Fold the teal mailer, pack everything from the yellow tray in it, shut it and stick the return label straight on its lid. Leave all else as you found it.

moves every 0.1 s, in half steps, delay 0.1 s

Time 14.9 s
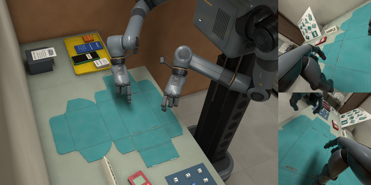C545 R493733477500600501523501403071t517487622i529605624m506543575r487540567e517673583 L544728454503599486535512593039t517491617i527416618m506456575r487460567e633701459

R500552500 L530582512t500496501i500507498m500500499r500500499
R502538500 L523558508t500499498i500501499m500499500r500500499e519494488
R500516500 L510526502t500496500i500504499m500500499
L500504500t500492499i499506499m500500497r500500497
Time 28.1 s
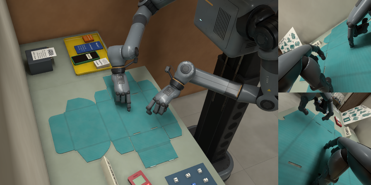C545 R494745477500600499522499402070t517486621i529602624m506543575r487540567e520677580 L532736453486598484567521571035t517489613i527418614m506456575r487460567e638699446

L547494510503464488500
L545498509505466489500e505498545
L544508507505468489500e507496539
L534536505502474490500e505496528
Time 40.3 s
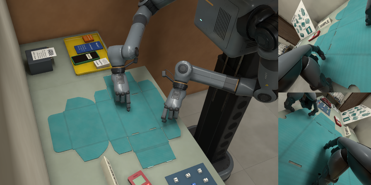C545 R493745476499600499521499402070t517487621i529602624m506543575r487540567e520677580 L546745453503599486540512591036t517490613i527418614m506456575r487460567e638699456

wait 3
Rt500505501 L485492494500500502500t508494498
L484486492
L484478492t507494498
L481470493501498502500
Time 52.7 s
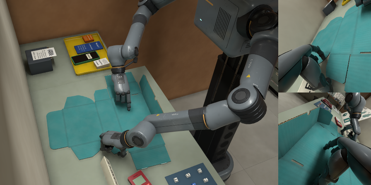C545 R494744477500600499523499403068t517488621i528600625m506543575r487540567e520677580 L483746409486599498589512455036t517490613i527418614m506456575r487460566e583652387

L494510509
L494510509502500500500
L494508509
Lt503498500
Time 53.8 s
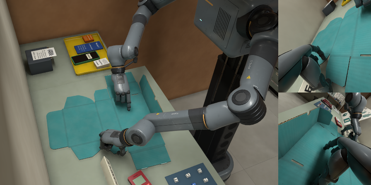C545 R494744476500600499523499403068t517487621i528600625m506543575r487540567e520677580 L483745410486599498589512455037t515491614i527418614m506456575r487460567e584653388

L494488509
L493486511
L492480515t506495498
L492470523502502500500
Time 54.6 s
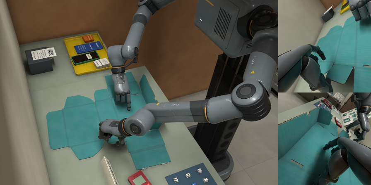C545 R494744476500600498523498403067t517487621i528599625m506543575r487540567e520677580 L482734415486599499584512447035t517489612i527418614m506456575r487460566e583645385

L490490547502532499500e466474512
L492498549504534499500t504497500e482514512
L494506546509534498500e495544513
L496508538516532500500t501500501e500556515
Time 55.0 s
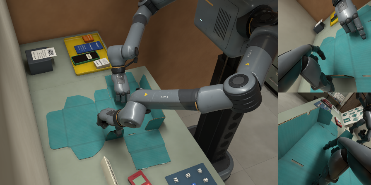C545 R494744476500600499522499403067t517488621i528599625m506543575r487540567e520677580 L480730425486599504569512428033t521486611i527418614m506456575r487460567e576640387

Rt501505501 L496504530522530502500t499501501
L496506530524528502500t498502501
L496508532523528506500t497501501
L495514534520528509500t497501501
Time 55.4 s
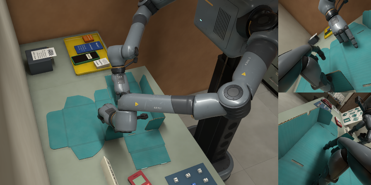C545 R494744476500600499522499403067t517488621i528599625m506543575r487540567e520677580 L480731433487597522551525418034t520488612i527418614m506456575r487460567e575652392

L495520534518528509500t497501501
L492528533513524505500
L490536532506518501500
L492536525500510498500t499501500
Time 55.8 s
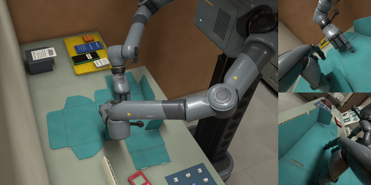C545 R494744476500600499522499403067t517488621i528599625m506543575r487540567e520677580 L479735441487593535533538413036t517489613i527418614m506456575r487460567e571662400

L492530515
L492528508500500500500
L492524506
L494500499498500500500
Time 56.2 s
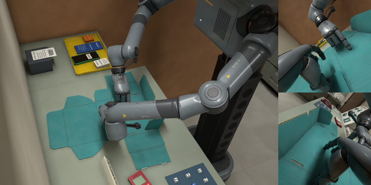C545 R494744476500600499522499403067t517488621i528599625m506543575r487540567e520677580 L478741445488593536530538412036t517490613i527418614m506456575r487460567e566665407

L498476491493500496500e506476475
L499460481487500495500e510458459
Rt501504501 L503456472481498493500
L506464462482490491500
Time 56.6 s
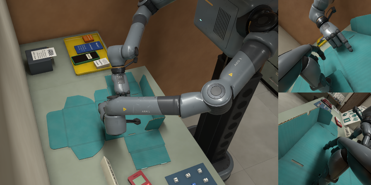C545 R494744476500600499522499403067t517488621i528599625m506543575r487540567e520677580 L479735442491595529531530410036t517490613i527418614m506456575r487460567e567660403

L504474453484482492500
L503482449485474492500
L501486447487470493500
L508490444489468495500e532456465
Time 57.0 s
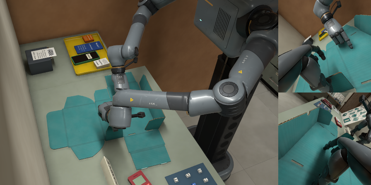C545 R494744476500600499522499403067t517488621i528599625m506543575r487540567e520677580 L481729432493599515547516413036t517490613i527418614m506456575r487460567e572651394

L521496441491466496500e540456463
L543504437494468499500e558460459
L562514433495470503500
L573518432497472503500
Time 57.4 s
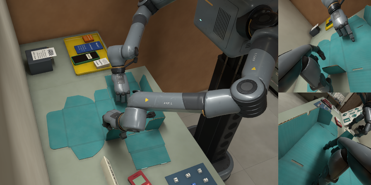C545 R494744476500600499522499403067t517488622i528599625m506543575r487540567e520677580 L488728419492599507567511426036t517490613i527418614m506456575r487460567e581642385

L575516432497472503500
L576518431497472503500e569460479
L573520432497472503500
L566524436497474503500
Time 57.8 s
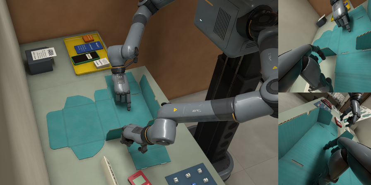C545 R494744476500600499522499403067t517488622i528599625m506543575r487540567e520677580 L506731404488599503581511442036t517490613i527418614m506456575r487460567e599634379

Re507508498 L559528445497478503500e559496494
L543542461498484501500
L524562479
L506554491500496500500
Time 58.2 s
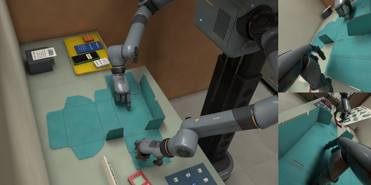C545 R494744476500600499522499403067t517488622i528599625m506543575r487540567e520677580 L518738394486599499588512454036t517490613i527418614m506456575r487460567e611633378

hold
hold
L495502497
L497504497
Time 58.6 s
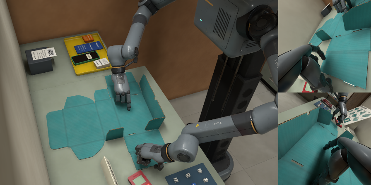C545 R494744476500600499522499403067t517488622i528599625m506543575r487540567e520677580 L518743393486599499589512455036t517490613i527418614m506456575r487460567e612639378

hold
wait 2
L498510500
L498518501
L497518505
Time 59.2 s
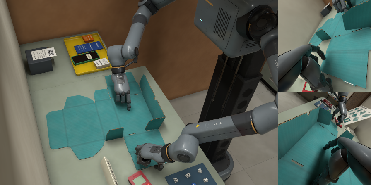C545 R494744476500600499522499403067t517488622i528599625m506543575r487540567e520677580 L519744393486599499589512455036t517490613i527418614m506456575r487460567e612639378

L494512509
L492508508
L493508511
L493508511t501499500
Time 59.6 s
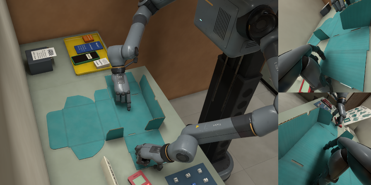C545 R494744476500600499522499403067t517488622i528599625m506543575r487540567e520677580 L518746395486599499589512455036t516490613i527418614m506456575r487460567e613644379

L494508507
L495508505500500500500t502499500
L495506505
L495502505t503499500
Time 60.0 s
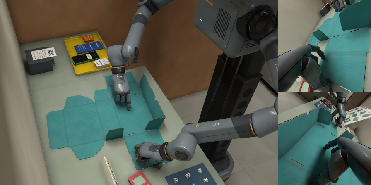C545 R494744476500600499522499403067t517488622i528599625m506543575r487540567e520677580 L518746396486599498589512455036t515490613i527418614m506456575r487460567e614646380

L493498504
L493494502t504499500
L495490503
Rt500504501 L495490505t504498499
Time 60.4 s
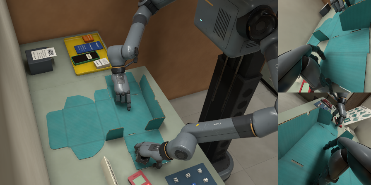C545 R494744476500600499522499403067t517488622i528599625m506543575r487540567e520677580 L518745397486599498589512455037t516490613i527418614m506456575r487460567e615646379

L495488505t504498499
L494484507t505498499
L494478509
L491460518
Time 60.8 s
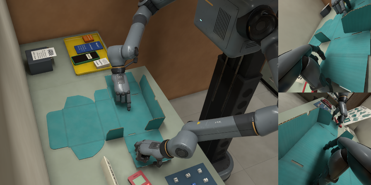C545 R494744476500600498522498403067t517488622i528599625m506543575r487540567e520677580 L518742397486599498589512455037t516490613i527418614m506456575r487460567e616644379

L489442528
L486438538t505498499
L482442545
L480448553e498494500
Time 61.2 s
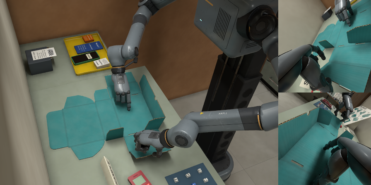C545 R494744476500600498522498403067t517488622i528599625m506543575r487540567e520677580 L516731401485599498588512455036t517490613i527418614m506456575r487460567e619640379

L479454557t503499500e498500500
L478462561
L477468564t501500501
L475478566
